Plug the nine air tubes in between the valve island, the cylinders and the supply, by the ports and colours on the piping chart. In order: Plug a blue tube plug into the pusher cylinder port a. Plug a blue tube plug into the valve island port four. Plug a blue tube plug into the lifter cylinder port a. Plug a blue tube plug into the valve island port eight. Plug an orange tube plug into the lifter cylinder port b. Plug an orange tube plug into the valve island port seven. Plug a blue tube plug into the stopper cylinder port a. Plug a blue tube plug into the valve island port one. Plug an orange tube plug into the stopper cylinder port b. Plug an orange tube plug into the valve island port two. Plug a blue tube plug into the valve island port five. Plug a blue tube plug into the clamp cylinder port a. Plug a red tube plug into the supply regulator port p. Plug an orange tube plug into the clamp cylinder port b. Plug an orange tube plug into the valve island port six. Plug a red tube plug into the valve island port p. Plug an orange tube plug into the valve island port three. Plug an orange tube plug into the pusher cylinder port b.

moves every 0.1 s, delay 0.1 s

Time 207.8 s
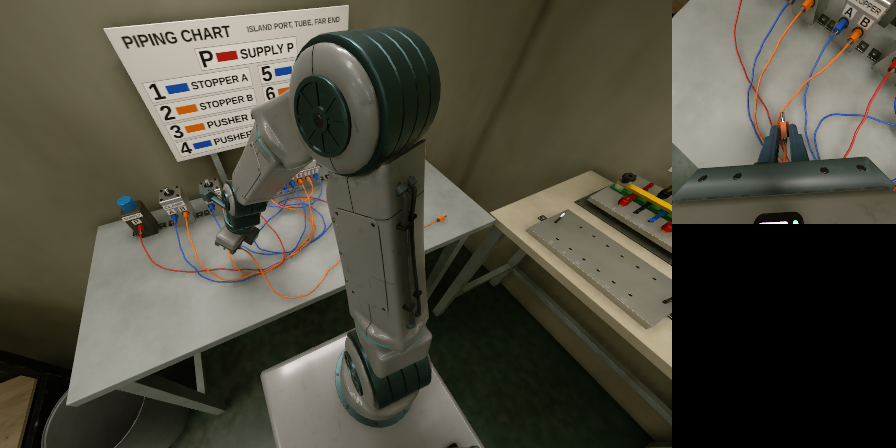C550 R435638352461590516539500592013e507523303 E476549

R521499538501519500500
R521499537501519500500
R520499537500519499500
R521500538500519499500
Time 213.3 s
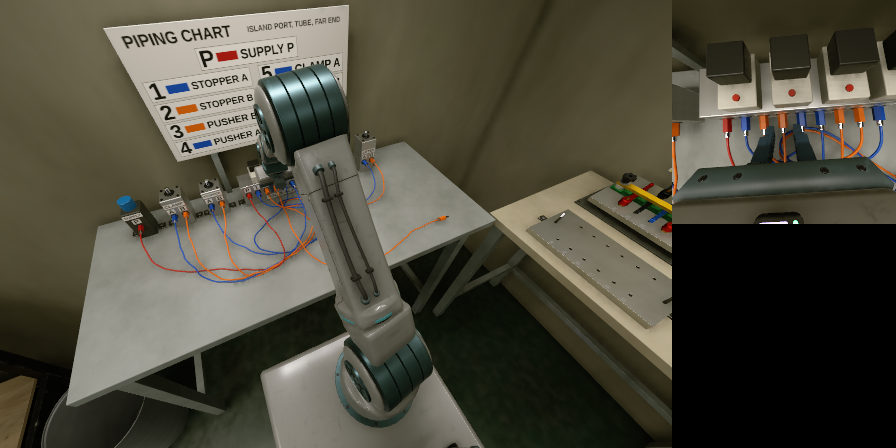C550 R453641411482590539591500542025e493536323 E476549

R545491477499512499500
R549496483499516499500
R548498489500518500500
R549500494500519500500
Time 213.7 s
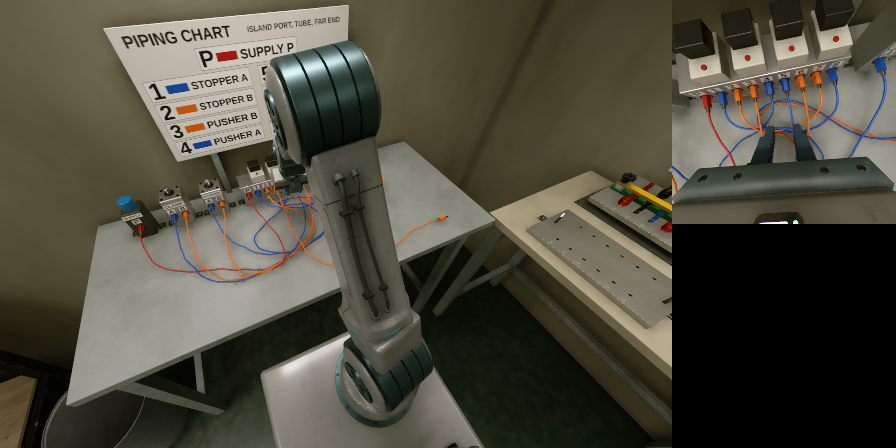C550 R471636402488590541596500528025e499528312 E476549

R549501496499519500500
R549501496500519499500
R549501496500519499500
R548501496500519500500
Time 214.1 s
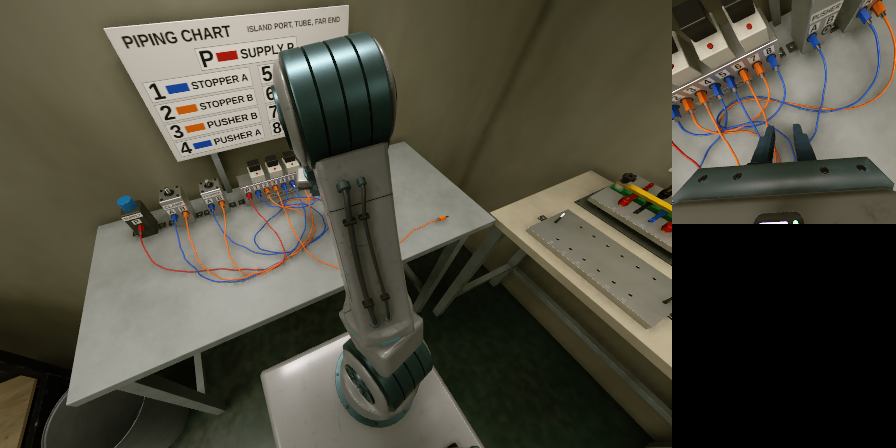C550 R491636400500590543600500501025e501526308 E476549

R548501497500520500500
R549501496500519500500
R548501496500519499500
R549501496500519499500
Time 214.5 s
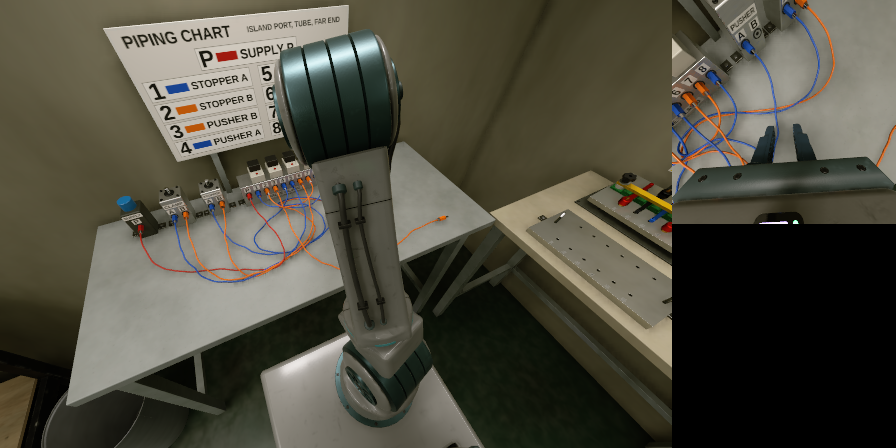C550 R511637398511590541596500473025e502526308 E476549

R548501496500519500500
R549501496500519500500
R549501495499519500500
R548501495499519499500
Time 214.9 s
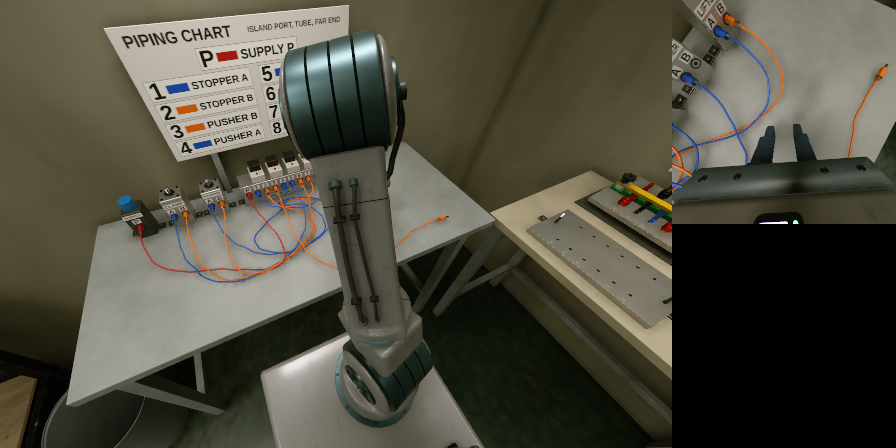C550 R532637396522590537585501448025e503526310 E476549

R548501496500519499500
R548501496500519500500
R548501495500519500500
R548501495500519500500
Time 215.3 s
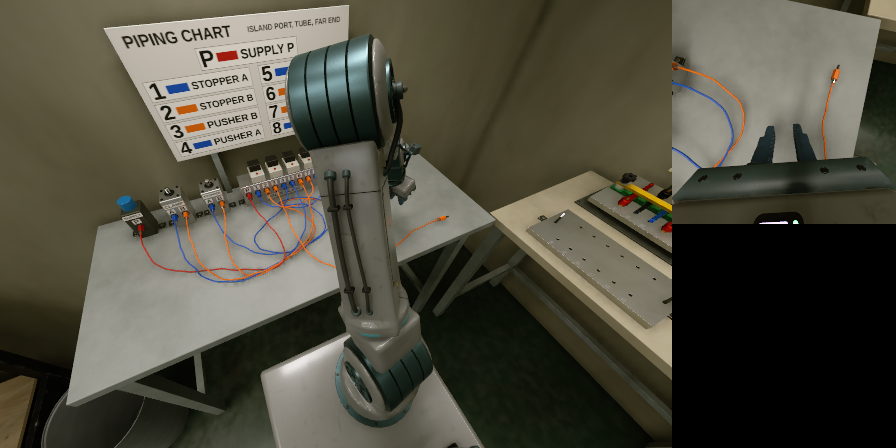C550 R552638394531591529568500427025e504529316 E476549

R548501495500519499500
R550503496500519499500
R549507496500517500500
R544513497500512500500
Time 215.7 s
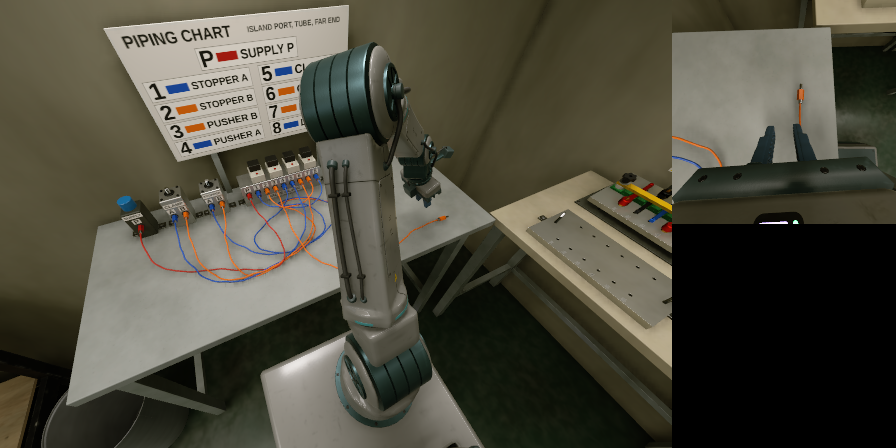C550 R572638392538591519546500411025e507533325 E476549

R536517498500507500500
R524517500
R513514501
R505510501
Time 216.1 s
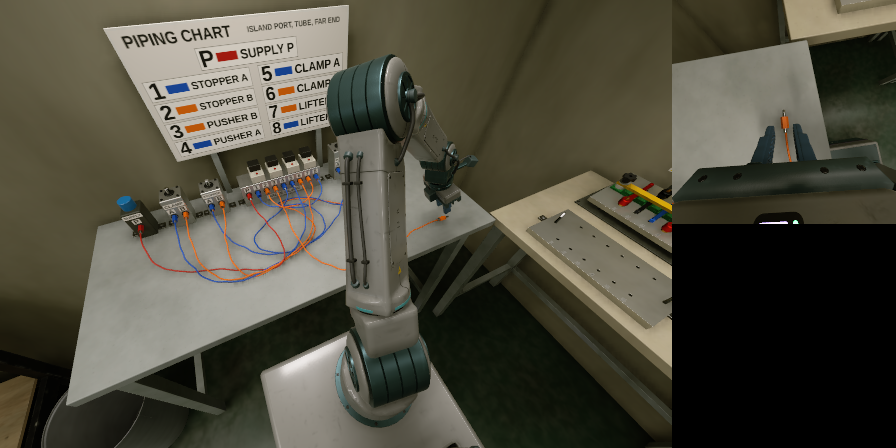C550 R587645391539591514534500406025e514538334 E476549

R502507501
R501504500
R501502500
R500501500
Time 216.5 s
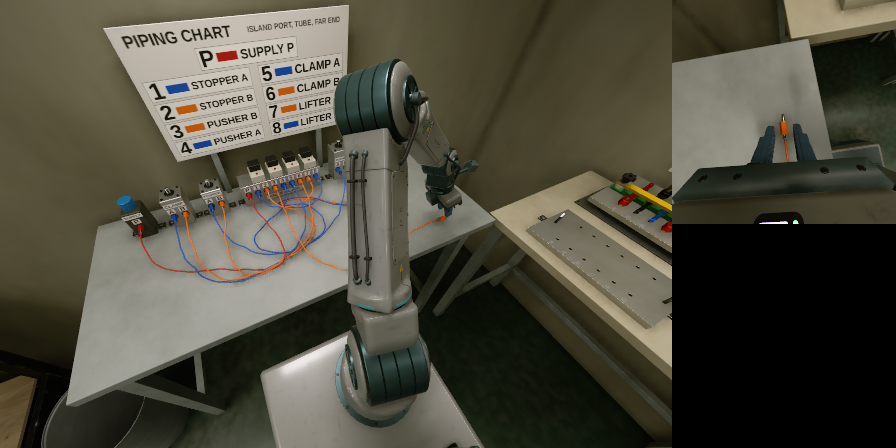C550 R589648392540591514534500406025e516540337 E476549

hold
R500500500500501500500
hold
hold
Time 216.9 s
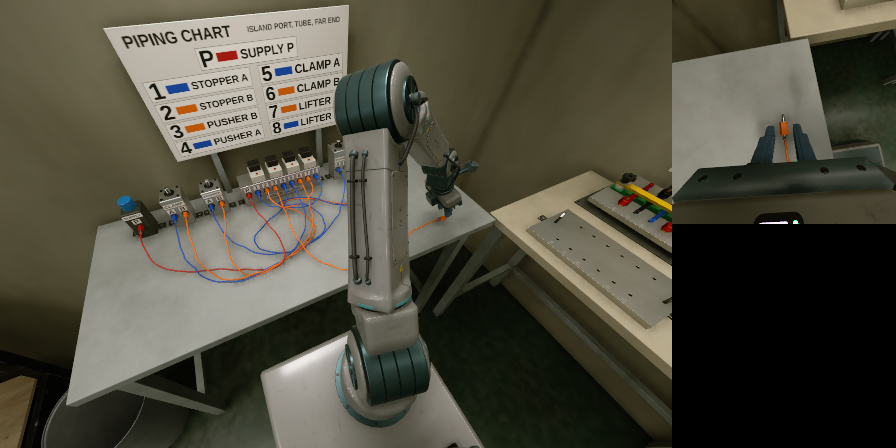C550 R589648392540591514534500406025e516540337 E476549

R500510501500499500500
R500520501501498500500
R500522501
R500515500500499500500
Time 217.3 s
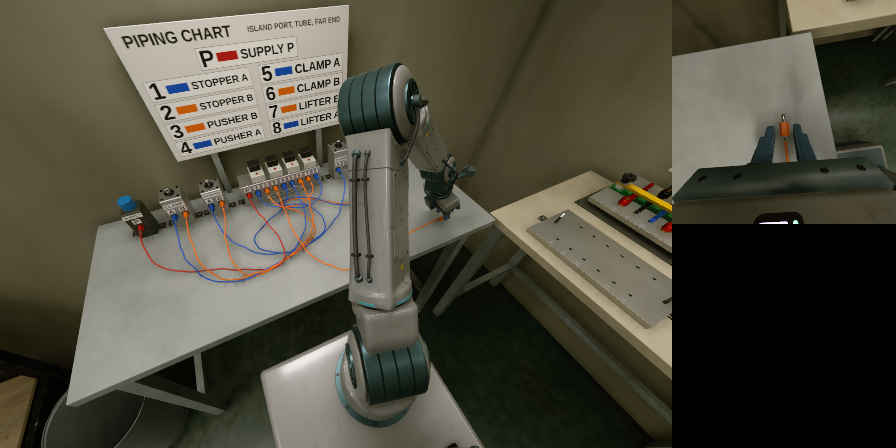C550 R589654392540591515535500406025e517541339 E476549

R499510499
R499507500
hold
hold
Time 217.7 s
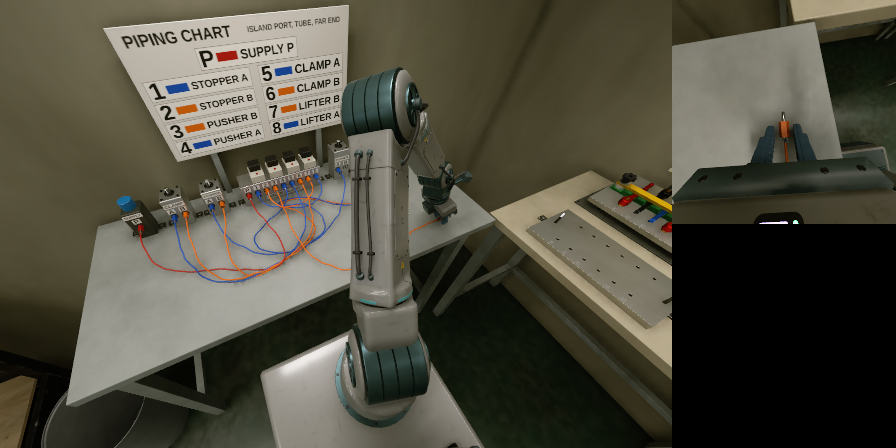C550 R589658392540591515536500407025e518543341 E476549

R500500500500500500475
hold
hold
hold
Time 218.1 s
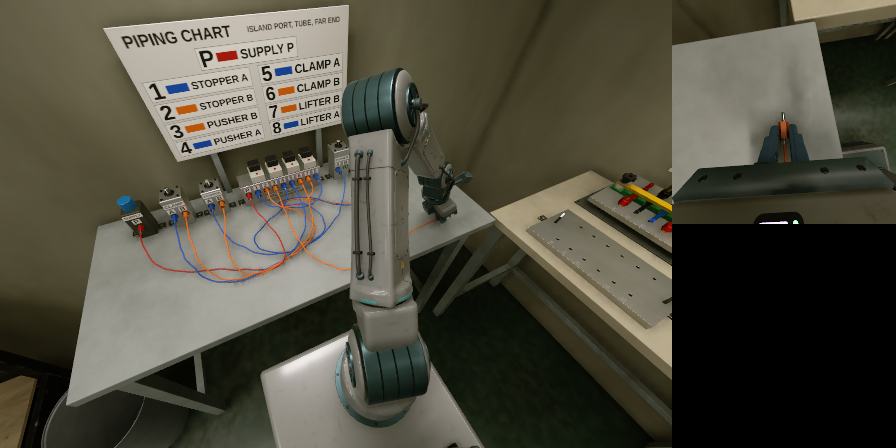C550 R589658392540591515536500407013e518544341 E476549

hold
hold
R497488498
R494475497500498500500
R487465499500493500500
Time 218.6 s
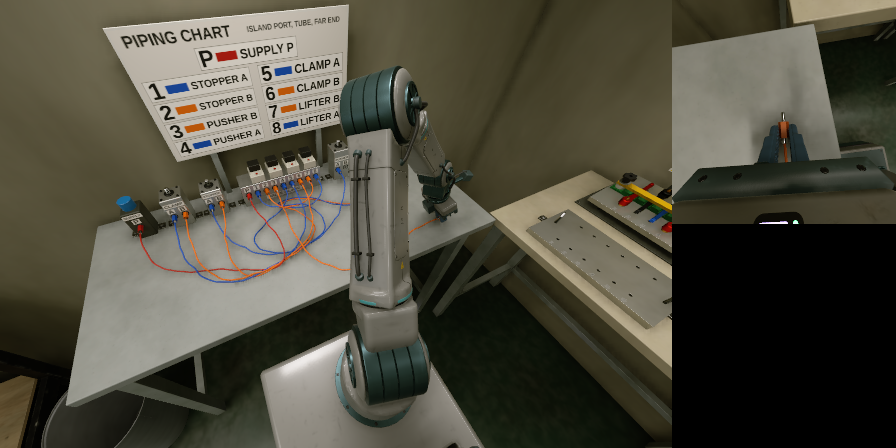C550 R588655392539591515536500407013e517543340 E476549

R483464501500488500500
R478470505500484500500
R477479507500482500500
R475488511500481500500
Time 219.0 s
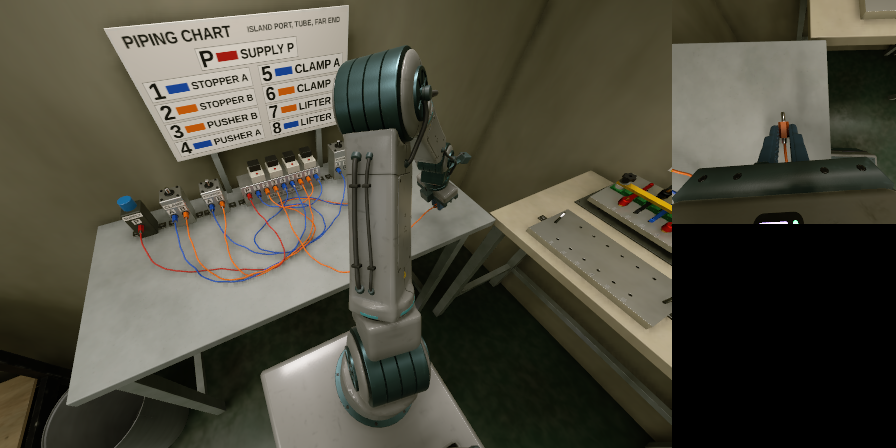C550 R581641393536591522552500415013e515534329 E476549

R473493514500481500500
R473496514500481500500
R473498515500481500500
R474499515500481501500
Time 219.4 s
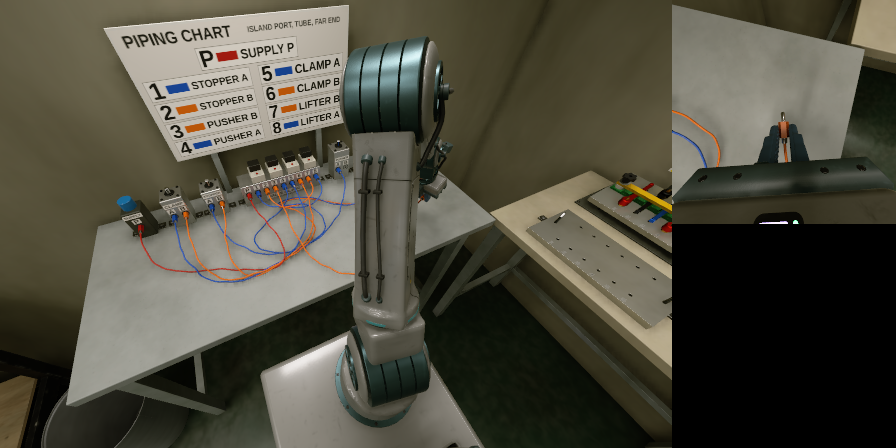C550 R570638398529590531574500432013e517530322 E476549

R473499515500481501500
R473500515500481500500
R472500515500481500500
R473499516500481501500
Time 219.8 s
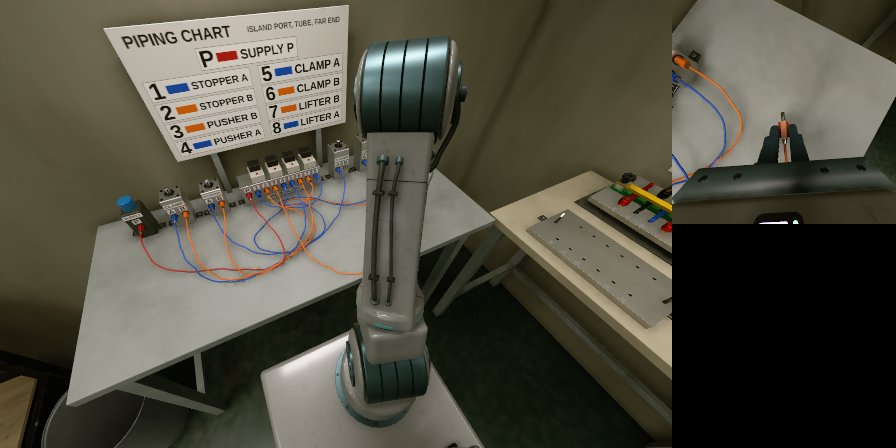C550 R558638405520591538589499455013e520529320 E476549

R474499515500481501500
R473499515500481500500
R472500515500481500500
R473499515500481500500
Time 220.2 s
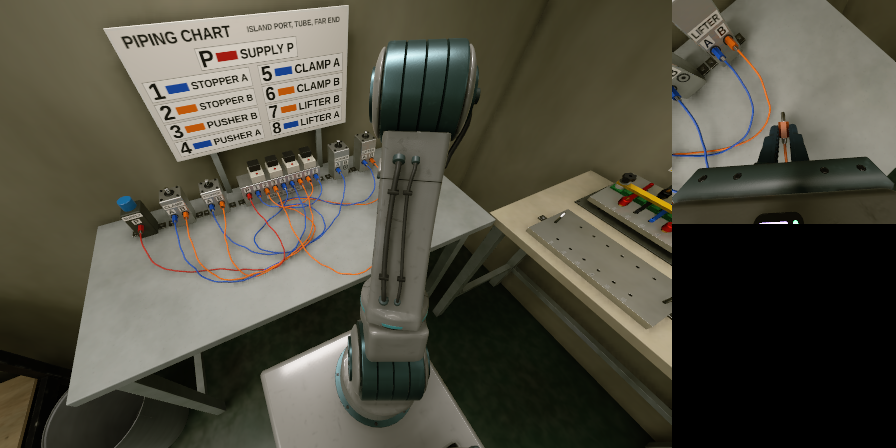C550 R547638411508591541598500481013e524529321 E476549

R474500515500481500500
R473500516500481501500
R473501516499481501500
R474501516500482500500
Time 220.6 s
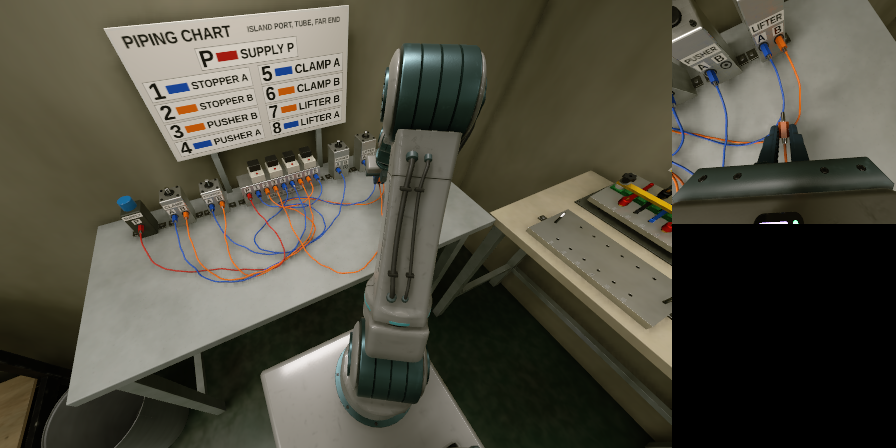C550 R536638418497591542600500508013e528531323 E476549

R474502517500482500500
R472505520500481500500
R472509522500482500500
R473513525500488500500
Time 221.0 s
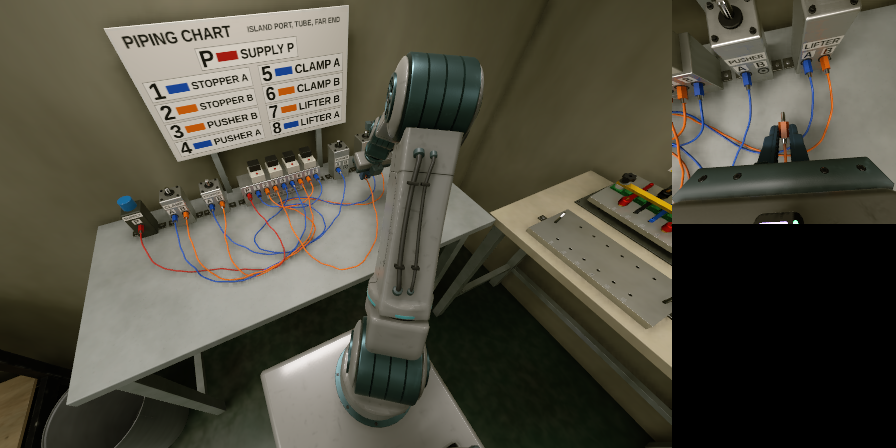C550 R524640425486591539594500535013e531534329 E476549

R477514526500494500500
R483513521
R490509515
R495504509
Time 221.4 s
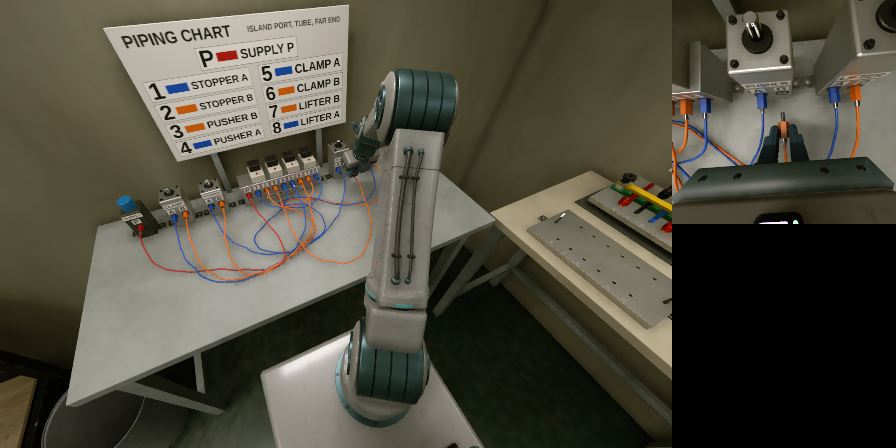C550 R516645434483591537591500542013e529542339 E476549

R497502506
R498501504
R499500503
R500500501
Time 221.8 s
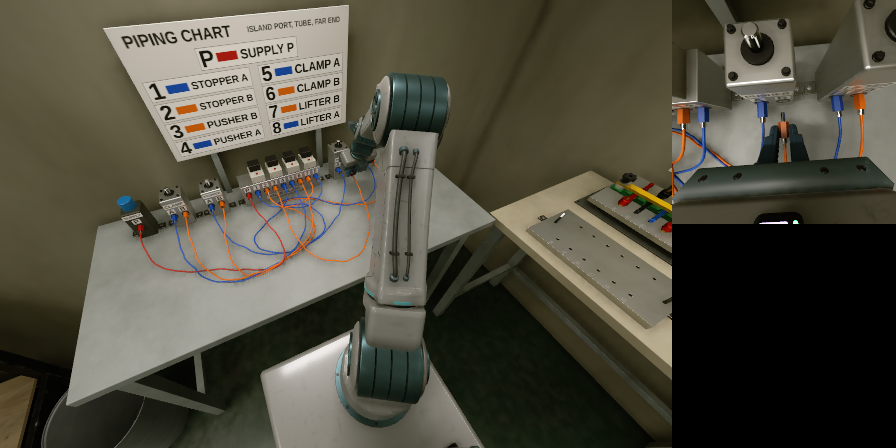C550 R515646437483591537591500542013e528544341 E476549

hold
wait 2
R499500504
R498500508
R497501509
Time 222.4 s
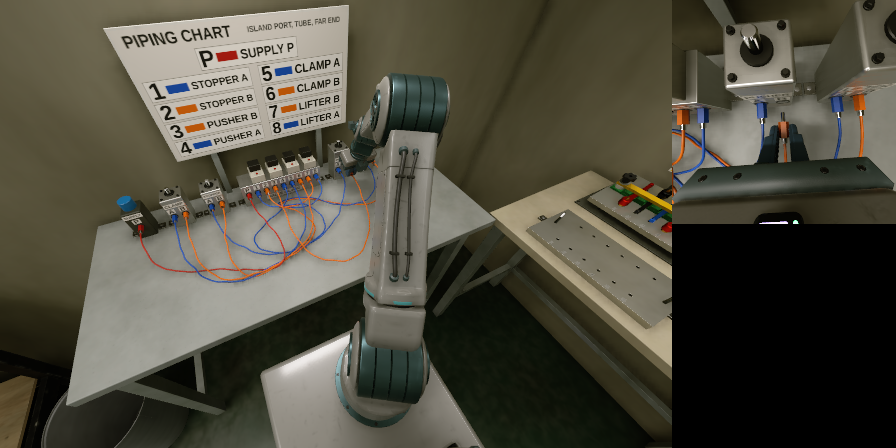C550 R515646438483591537591500542013e528544342 E476549

R498502507
R498502505
R498501505
R498500505
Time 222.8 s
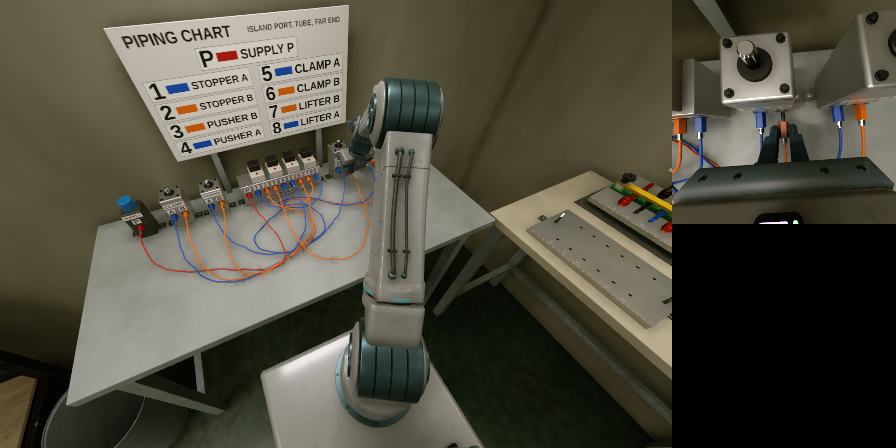C550 R514647441483591537591500542013e527546344 E476549

R498500504
R498500504
hold
hold
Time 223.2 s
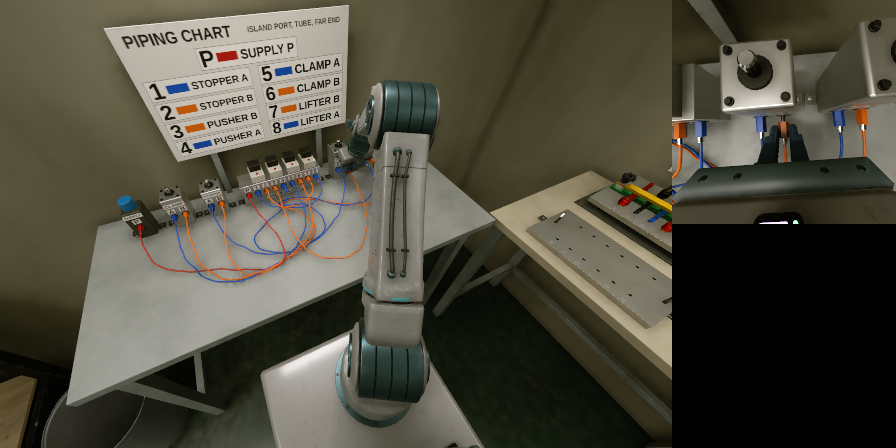C550 R513647442483591537591500542013e527547345 E476549

hold
R498500505
R496500508
R496500510
R495500510
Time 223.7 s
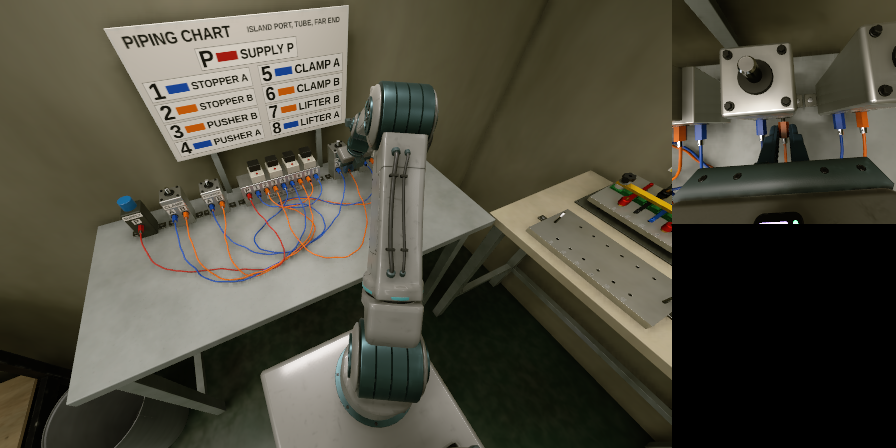C550 R512647443483592537591500542013e526548346 E476549

R495500510
R496500509
hold
hold
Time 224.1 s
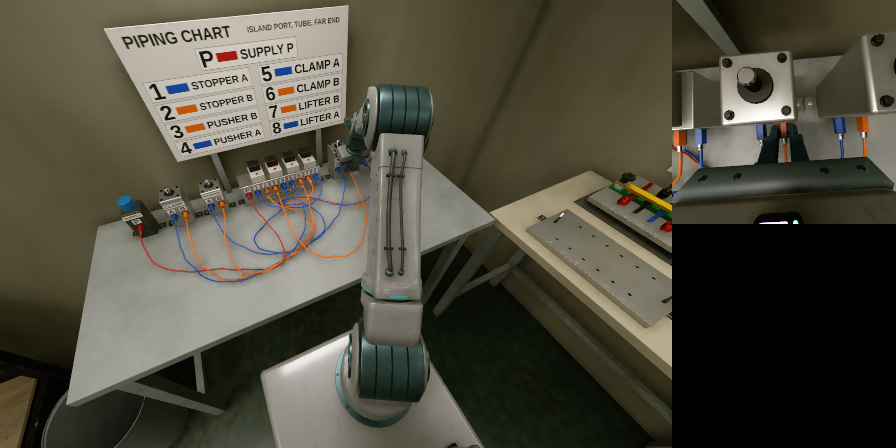C550 R512647445483592536591500542013e525549348 E476549

R498500504
R500500501
R500500499
R500500499
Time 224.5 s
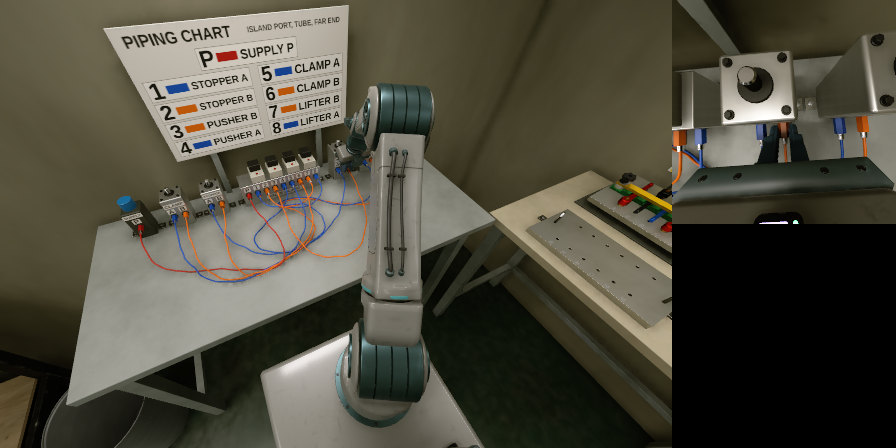C550 R512647444483592537591500542013e526549347 E476549

R500500499
R501500499
hold
hold
R501500500499500500510
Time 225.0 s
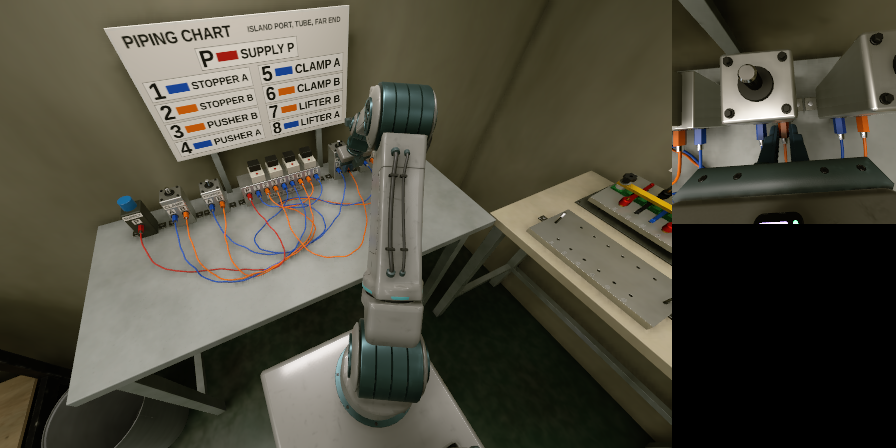C550 R512647444483591538591500542013e526548346 E476549

R501498499499500500507
R502490496
R504482489500500500508
R505478475
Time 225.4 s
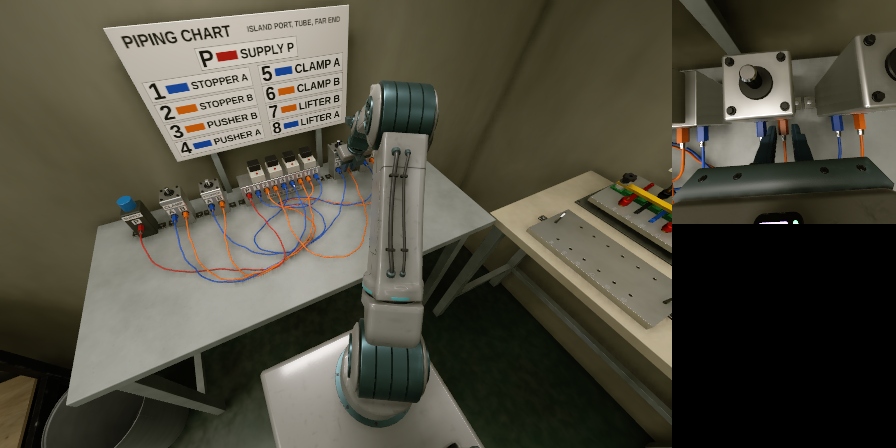C550 R513644443483591537591500542020e526548345 E476549

R503478462
R493479454
R484480452500499500500
R474481455
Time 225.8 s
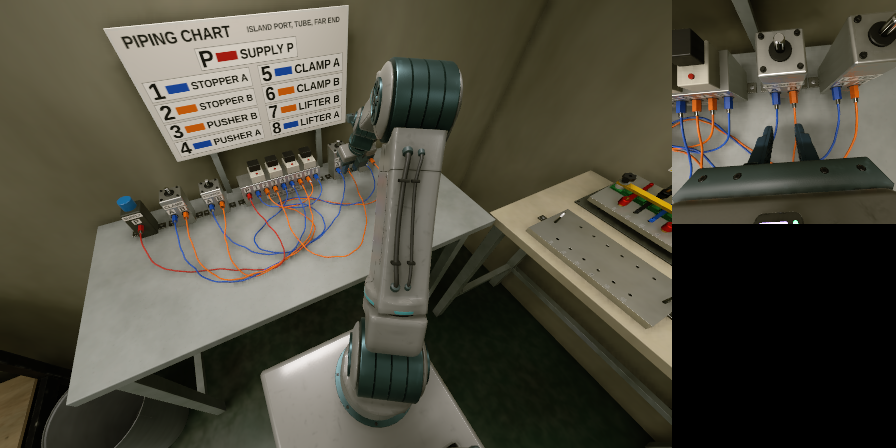C550 R512635427483591537591500542030e527537333 E476549

R468479458500500500500
R463478462
R462478463
R462478464
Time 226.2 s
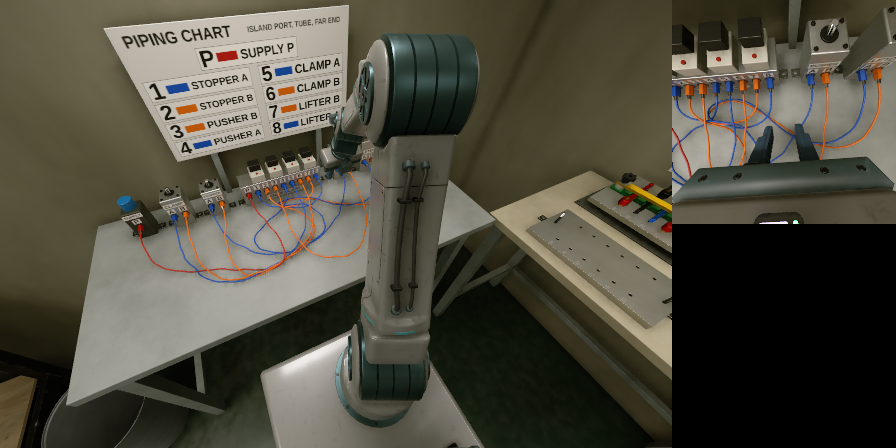C550 R498627410483591538591499542030e521527316 E476549

R462477465500500500500
R462477465
R462477465
R462478464500500501500
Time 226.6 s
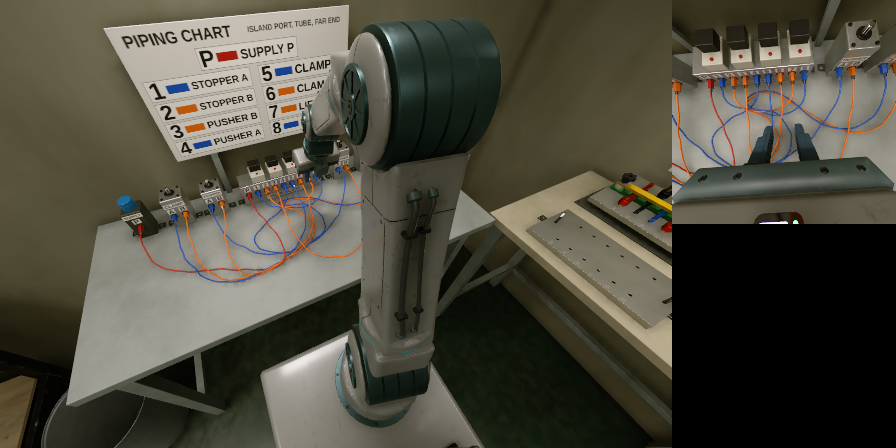C550 R482617395483591538591499542030e517522301 E476549

R462478465
R466480468
R470482472
R477487479500500500500
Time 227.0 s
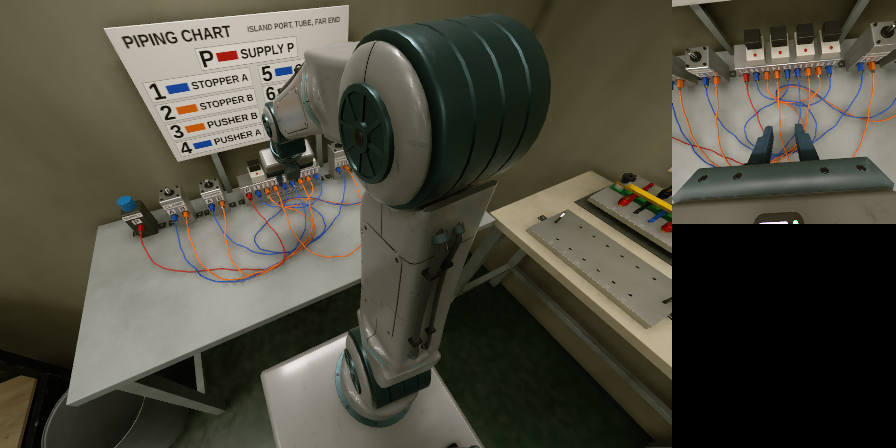C550 R467608381482591538591500542030e516519289 E476549

R484491486
R491495492
R494496495
R497497497
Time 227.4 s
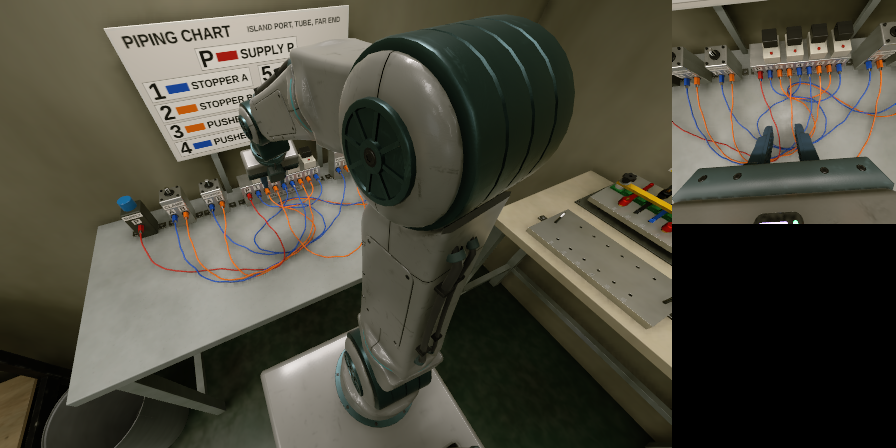C550 R461605376482590539591500542030e517519285 E476549

R498499498
hold
hold
hold
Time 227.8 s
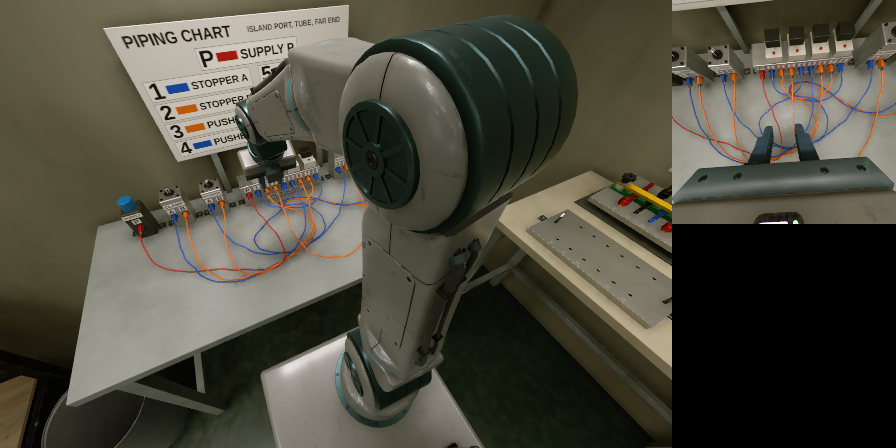C550 R461604375482590539591500542030e517519284 E476549

hold
hold
hold
hold
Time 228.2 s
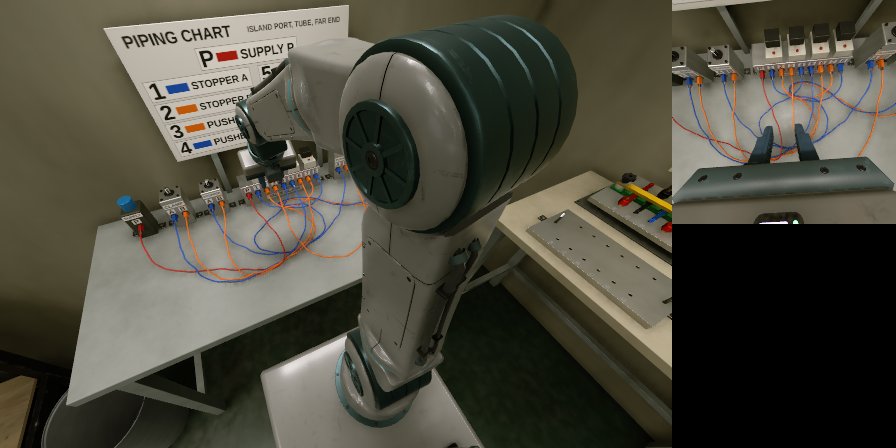C550 R461604375482591539591500542030e517519284 E476549

hold
hold
hold
hold
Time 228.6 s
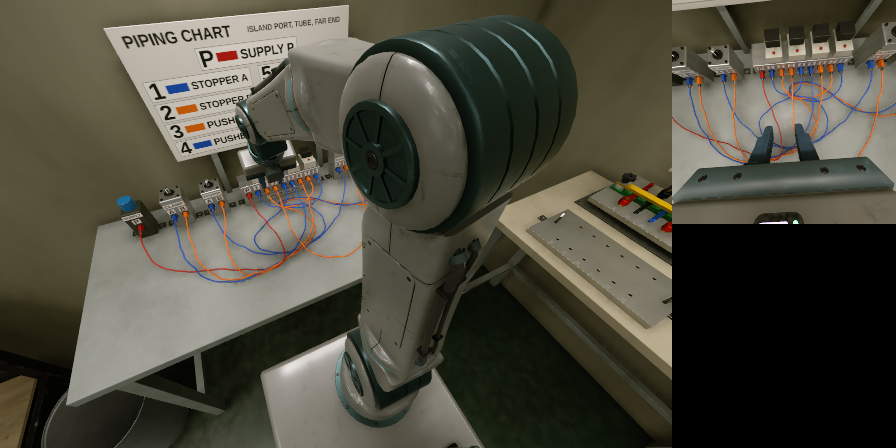C550 R461604375482591539591500542030e517519284 E476549

done
